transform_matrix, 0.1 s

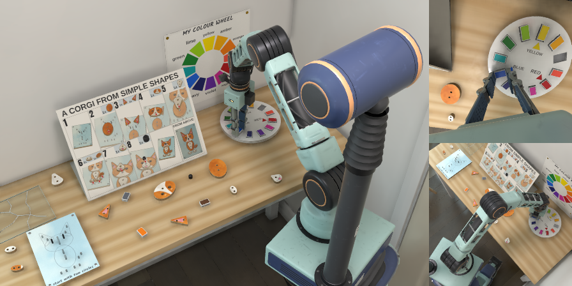R 514 -241 43, 1 0 -100, 10 -99 1, 29. Base. Camera -346 835 1314, 48 -53 -70, -76 -65 -2
matrix: 0.994 0.104 0.011 0.514 0.105 -0.995 -0.005 -0.241 0.011 0.006 -1.000 0.043; gripper: 0.029
base: 0.000 0.000 0.000

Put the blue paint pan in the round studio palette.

matrix: 0.994 0.105 0.012 0.514 0.105 -0.994 -0.006 -0.241 0.011 0.007 -1.000 0.039; gripper: 0.024
